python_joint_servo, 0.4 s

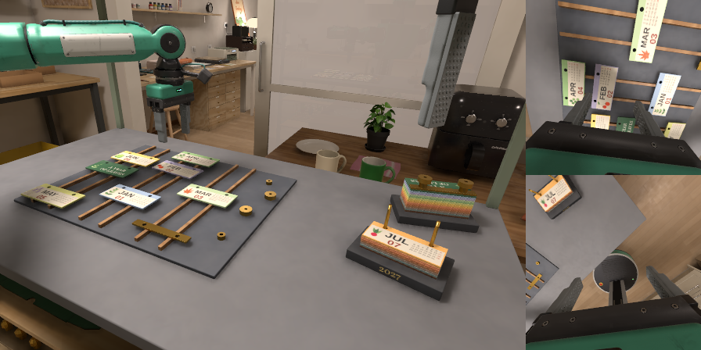R joints 118 27 -90 102 -63 97 -103, 497 -59 334, 0 0 -100, 0 -100 0, 110. L joints 109 87 -106 94 91 -92 -52, 481 627 132, 0 -1 -100, -85 -52 1, 72. Torso joints 619. Base. Camera 269 -131 387, 48 77 -43, 86 -51 4
right.servo_j([2.059, 0.471, -1.571, 1.784, -1.097, 1.690, -1.800])
right.gripper.move(0.110)
left.servo_j([1.901, 1.522, -1.856, 1.638, 1.595, -1.613, -0.908])
left.gripper.move(0.072)
torso.move(0.619)
base.move(0.000, 0.000, 0.000)

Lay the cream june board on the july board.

right.servo_j([2.059, 0.471, -1.572, 1.783, -1.098, 1.690, -1.801])
left.servo_j([1.828, 1.630, -1.841, 1.482, 1.558, -1.553, -1.138])
